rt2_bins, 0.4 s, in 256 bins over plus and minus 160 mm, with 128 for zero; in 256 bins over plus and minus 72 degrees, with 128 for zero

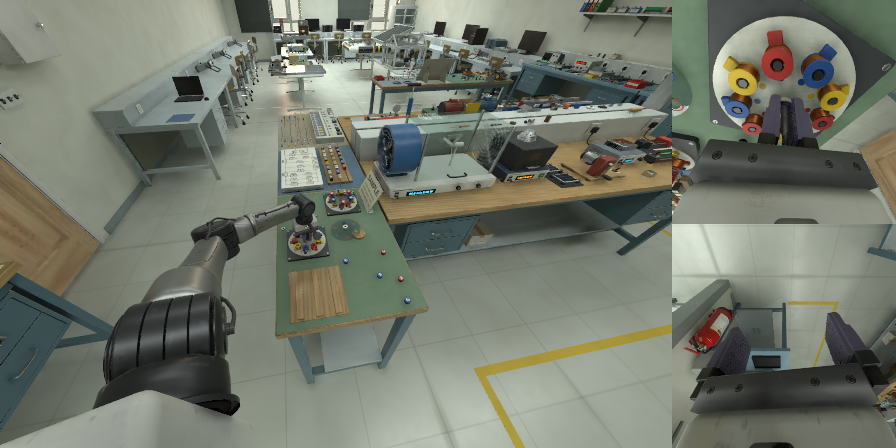R 363 -513 477, 0 0 -100, 0 100 0, 94. L 301 727 37, -1 0 -100, -100 -4 1, 12. Base. Head 69 45. Camera 189 77 752, 25 67 -70, 93 -36 0

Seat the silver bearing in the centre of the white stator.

0 128 128 128 128 128 128 0 128 129 158 128 128 128 221 128 128 128 128 128
